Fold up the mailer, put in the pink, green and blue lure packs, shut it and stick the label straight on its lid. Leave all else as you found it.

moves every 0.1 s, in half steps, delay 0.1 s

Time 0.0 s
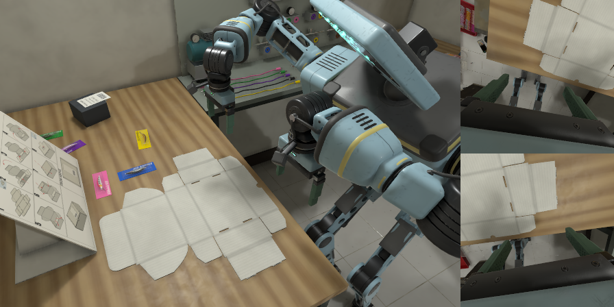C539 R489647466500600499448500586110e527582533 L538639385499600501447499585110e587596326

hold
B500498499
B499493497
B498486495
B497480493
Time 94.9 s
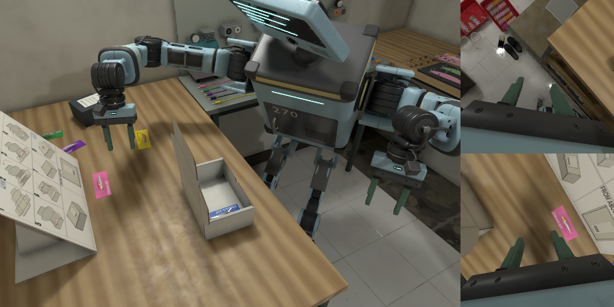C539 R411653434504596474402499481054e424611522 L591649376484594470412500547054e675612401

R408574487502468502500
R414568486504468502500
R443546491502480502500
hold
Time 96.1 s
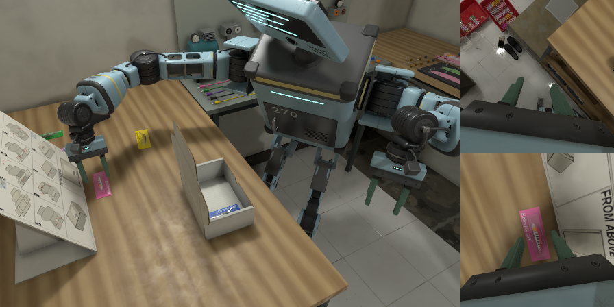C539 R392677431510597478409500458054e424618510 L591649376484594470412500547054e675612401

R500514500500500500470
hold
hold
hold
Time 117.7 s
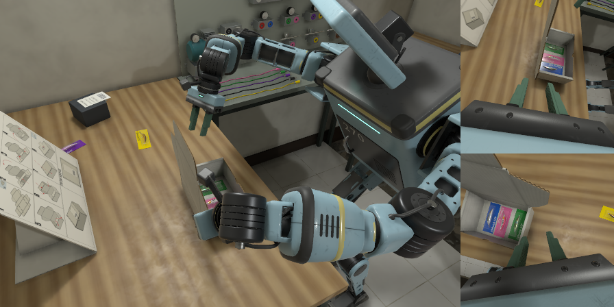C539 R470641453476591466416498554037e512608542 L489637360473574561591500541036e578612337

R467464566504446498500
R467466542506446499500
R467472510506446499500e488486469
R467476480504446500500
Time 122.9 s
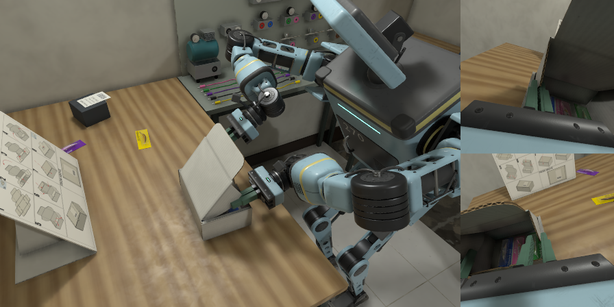C539 R487648438422553465461503592023e507606528 L498658388412516456455495589002e569612349

R493452545511440495500
R493454541511440495525e570496619
R494456531510446497500e558494580
R490458519508450497500
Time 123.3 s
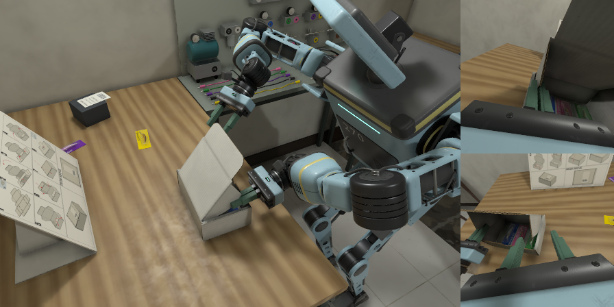C539 R486637449447560440423496564066e523603559 L498658389412516455454496589002e568612350

R487460510510452497500
R486460498510450497500e498504498
R486458486512448499500e477508475
R483458474514446496500e462502454
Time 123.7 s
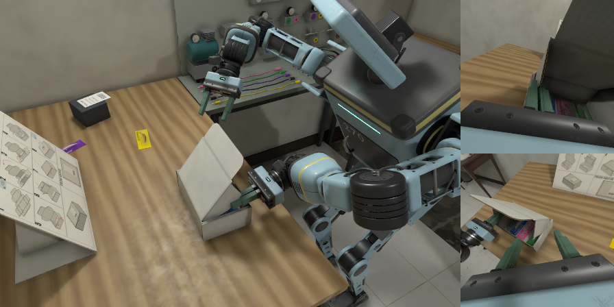C539 R483628449473566430405495532066e523604559 L498658389412516455454496589002e568612350

R482454464514442496500e456484433
R488460449512438497500
R493468440512442497500
R497482456508462497500
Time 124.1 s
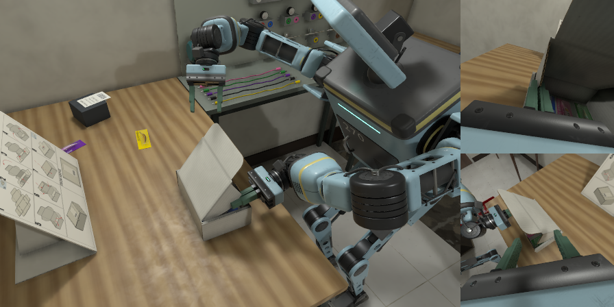C539 R481620440503573431400497493066e515601547 L498658389412516455454496589002e568612350

R500494484502486500500
hold
hold
R498500500
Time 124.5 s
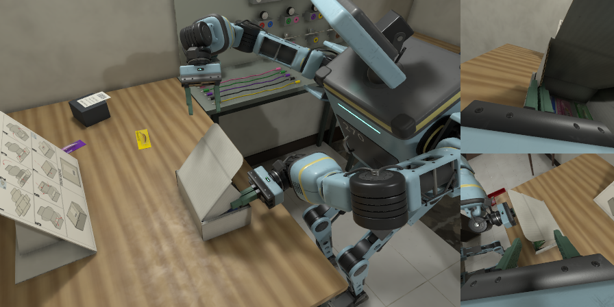C539 R481618436511574434402498481066e511600538 L498658389412516455454496589002e568612350

hold
R501504476502488500500
R504512427506466499500e473494407
R501526405508458499500e469496375
R492548434506474499500e480514416
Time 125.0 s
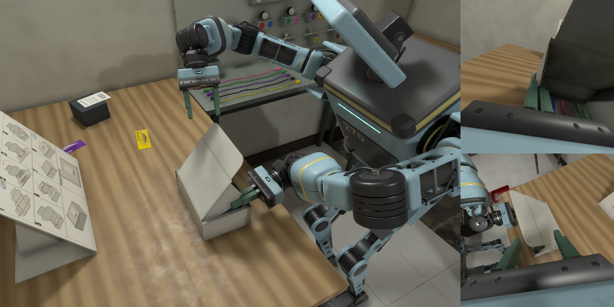C539 R481620427522576438406499466066e507599521 L498658389412516455454496589002e568612350

R490560479e489528475
R503554508e496526517
R520546512e500522530
R525554511500500500500e502520534
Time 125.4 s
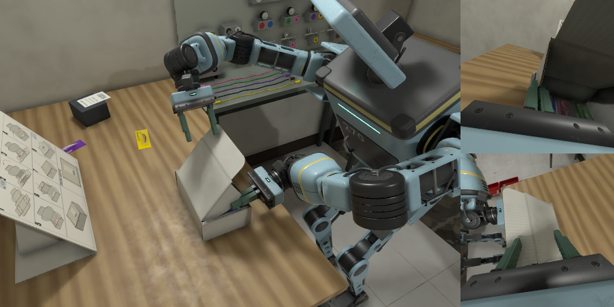C539 R481630422526576441409500459066e506605521 L498659389412515455454496588002e568612350

R517558508
R500554502
R487548495
R481538490
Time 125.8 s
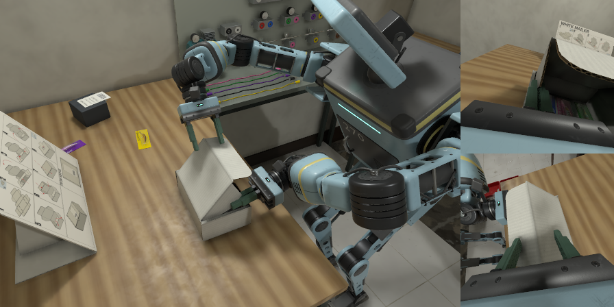C539 R484639423527576441409501459066e505608523 L498659389412515455454496588002e568612350

R481528490500502502494
R485520494
R492514499500500502486
R500508502
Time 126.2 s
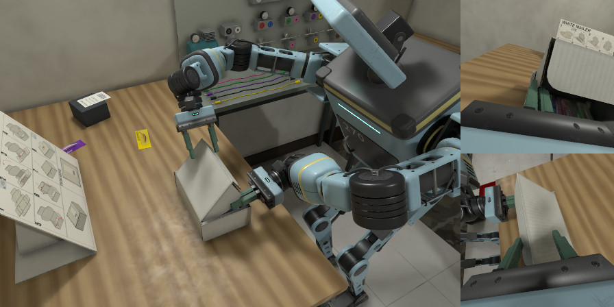C539 R480645421527576441409501459061e505611521 L498659388413516454453497588002e568612350

R506506503 L502498504502502504516
L505498505
R502504502 L515498508504502496500
L534496516510502481500
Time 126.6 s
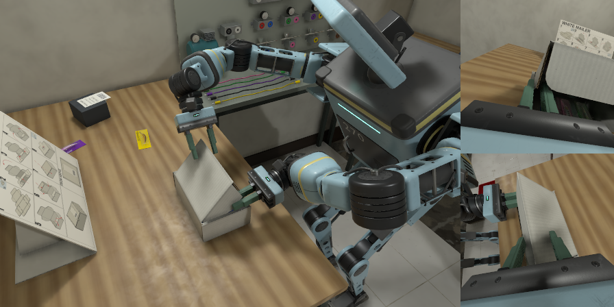C539 R481645422527576441409500459049e505611521 L498658389413516454453496588019e568612350

L547494523518500466500e514474482
Re498502500 L545496521521500457500e518470480
R502504502500502504500e498502500 L541498509521498457500e523476473
R508512503495502513500e505496524 L540498481520492461500e532482462
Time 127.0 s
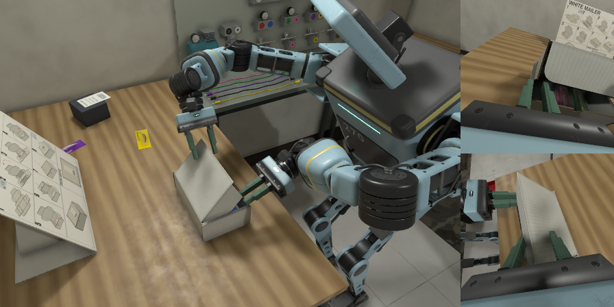C539 R481645422526576441409500459049e505611522 L508657393420544459453497588018e572607345

R513522507490502521500e509498543 L540498449517486470500e541486453
R520532512488500532500 L539500421512482480500
R520538512484500538500 L524494409501488488500
R519542510482500538500 L490484413484508486500
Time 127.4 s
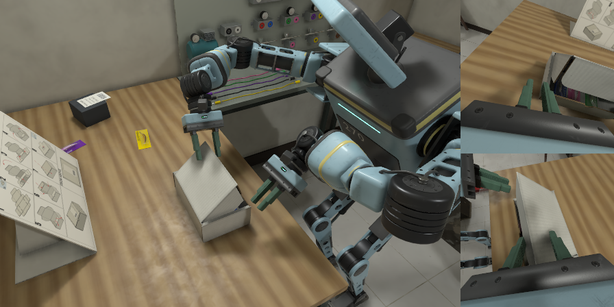C539 R484650423511575435411479460048e507613533 L516657381435562457443497582018e583605334

R517538508484500534500 L462470420472528483510e549470468
R513530507487500528500 L461468426468536482500e549464472
R509520505490500519500 L475474439466536482500e544470477
L489484461466536484500e532478484
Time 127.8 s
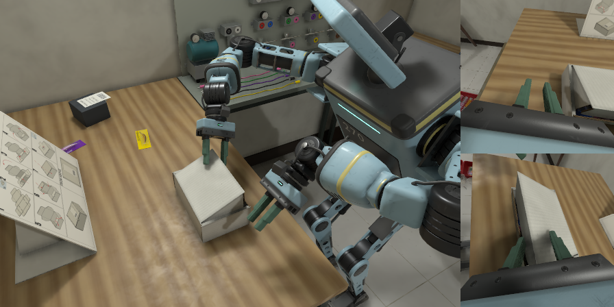C539 R487657425494568427419454464049e510615541 L510651364434562457462521590028e593598327

R508502503500500500511 L498494480468538484500e525480491
R523494509503500494500 L500496486468538482500e523484491
R534496516505500491500 L504498485468536482500e523486491
R532506514 L506496485468536482500e523482493
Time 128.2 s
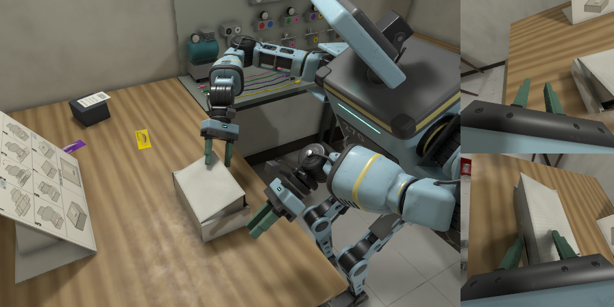C539 R489657426494568427419454464060e510615542 L509649359431560461488544589028e597596326

R525526511502500498500 L506496485468538482500e525482493
R515544506 L506498485468538482500e527496487
R508548503 L506498485468536482500e526508483
R502542500 L506496483468536484500
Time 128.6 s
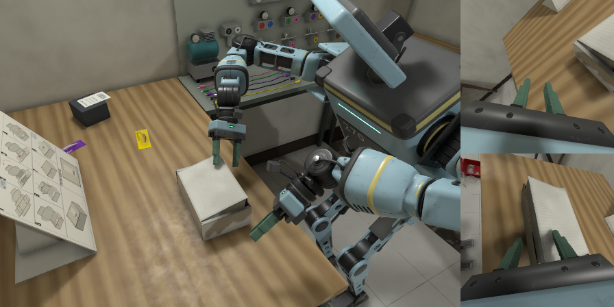C539 R495663428495569427418456464060e511617544 L511648356428561466522566572028e604593322

R500532500e498506496 L508496483468538484500e528508485
R500516500 L508496485468538482500e526510485
L508498485468536482500e524514485
L506498483466536482500e523510487
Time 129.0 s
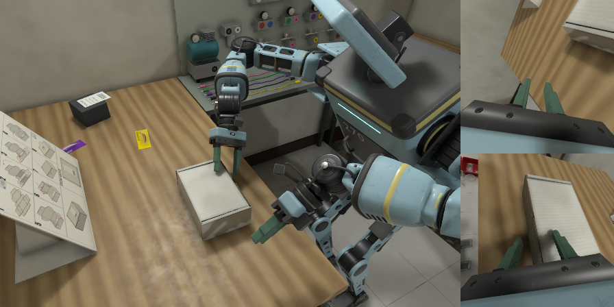C539 R495667428495568427418455464061e511618544 L513648352428563471548576545028e610595319

L505498487472532485500e517500494
L501498494485518492500
L500500498
hold
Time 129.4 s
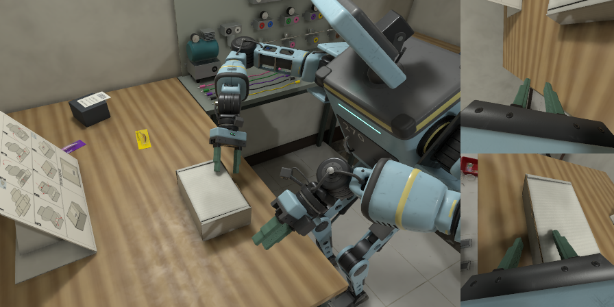C539 R495667428494568427418455464061e511618544 L514647350428564473561576522028e612595318

hold
R500490500
R500468502504500496460
R503440506502506496460
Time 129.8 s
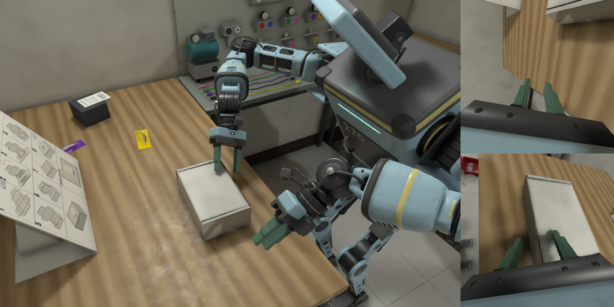C539 R495664428495569428418456464053e511617544 L513647350428565473561576522028e612595318

R506432515501514494460
R509450527503530488461e514470520
R510476537506544483500e517472524
R513492541508550481500e515482524
